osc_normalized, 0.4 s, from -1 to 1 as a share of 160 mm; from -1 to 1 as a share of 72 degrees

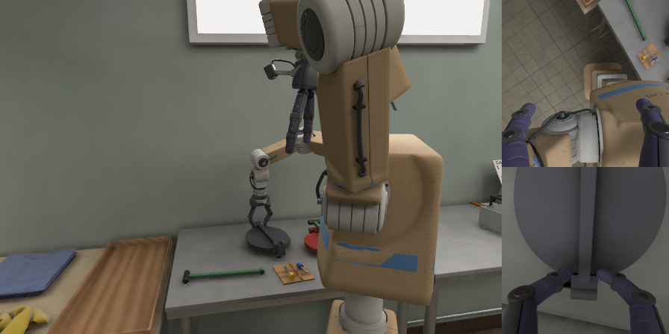R 453 -411 956, 6 -10 -99, 72 69 -3, 32, tips 0 -25 146, 0 23 147. L 130 224 1406, 14 0 -99, 0 -100 0, 126, tips 0 75 146, 0 -74 147. Base. Camera 1 801 1473, 37 -91 -19, -93 -37 -3

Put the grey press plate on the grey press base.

[-0.006, 0.007, -0.041, 0.004, 0.007, -0.001, 0.63, 0.000, 0.021, -0.007, 0.000, -0.022, -0.013, 0.002, 0.001, 0.000, 0.000, 0.000, 0.000, -1.00, 0.000, 0.000, 0.000, 0.000, 0.000, 0.000, 0.000, 0.000, 0.000]
